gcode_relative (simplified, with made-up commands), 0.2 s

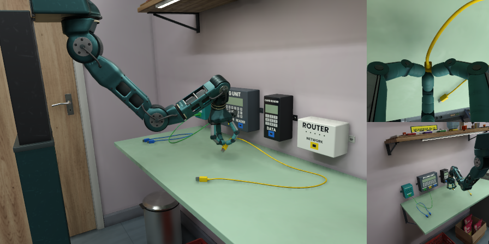R 541 -132 67, 0 -25 -97, -30 -92 24, 6, tips 0 -14 137, 13 8 137, -3 2 133. Base. Camera -71 -1052 420, 42 88 -22, 90 -44 -6

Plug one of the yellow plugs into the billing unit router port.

G91 G1 X9.1 Y10.9 Z1.7 A-3.0 B-2.9 C7.3 S0.0
